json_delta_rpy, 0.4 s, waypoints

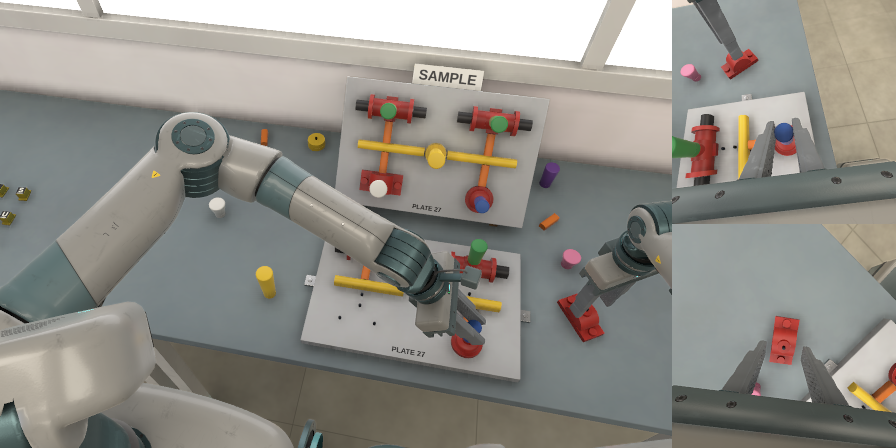R 513 -588 68, 0 0 -100, -50 87 0, 55. L 415 -375 90, 1 -58 -81, -100 1 -1, 26. Base. Camera 14 -218 964, 55 12 -83, 18 -98 -2

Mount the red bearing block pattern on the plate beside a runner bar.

{"right": {"position": {"x": 0.0, "y": 0.0, "z": -25.0}, "rotation": {"roll": -0.1, "pitch": 0.1, "yaw": 0.5}}, "left": {"position": {"x": 2.3, "y": -1.6, "z": -4.0}, "rotation": {"roll": -0.2, "pitch": 0.1, "yaw": 0.2}, "grip": 0.00}, "base": {"forward": -0.2, "left": 0.0, "turn_left": 0.0}}
